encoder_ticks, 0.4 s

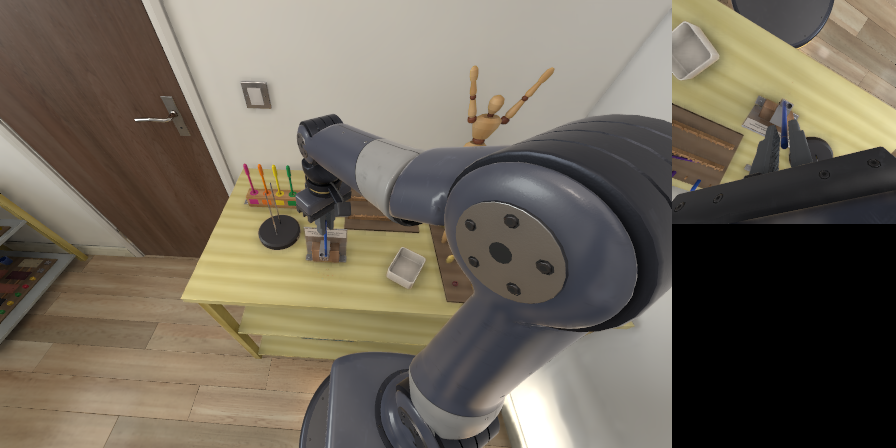R joints -32 16 90 1 74 166, 387 210 211, 0 1 -100, -72 70 1, 14. Torso joints 441. Base. Head 4 50. Camera 17 159 662, 64 4 -76, 7 -100 0
1682,2230,3068,2056,2893,3940,14,441,0,0,2048,2094,2616

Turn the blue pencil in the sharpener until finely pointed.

1679,2228,3071,2055,2892,3542,14,441,0,0,2048,2094,2614
